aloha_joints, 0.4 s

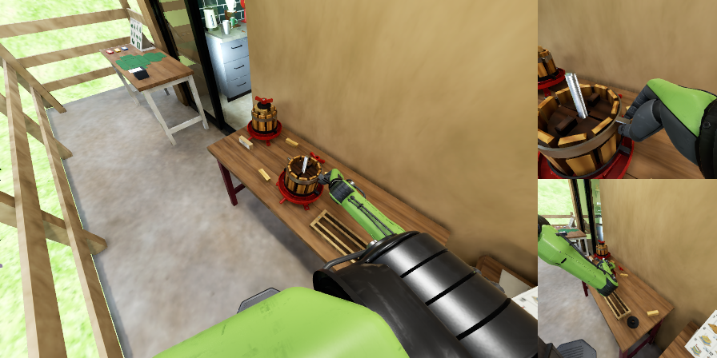R joints -12 42 98 -47 97, 482 -447 191, 50 15 -85, 43 -90 10, 0, tips 16 35 124, 16 56 126, 7 45 62, -10 43 56. Torso joints 883. Base. Head -23 53. Camera 119 -30 850, 56 -24 -80, -39 -92 0
[-0.209, 0.727, 1.709, -0.818, 1.700, 0.00, 0.016, 0.035, 0.124, 0.016, 0.056, 0.126, 0.007, 0.045, 0.062, -0.010, 0.043, 0.056, 0.883, 0.000, 0.000, 0.000, -0.400, 0.919]

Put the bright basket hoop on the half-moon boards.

[-0.185, 0.691, 1.666, -0.817, 1.639, 0.00, 0.015, 0.063, 0.112, 0.022, 0.026, 0.111, 0.007, 0.045, 0.062, -0.010, 0.043, 0.056, 0.883, 0.000, 0.000, 0.000, -0.399, 0.920]
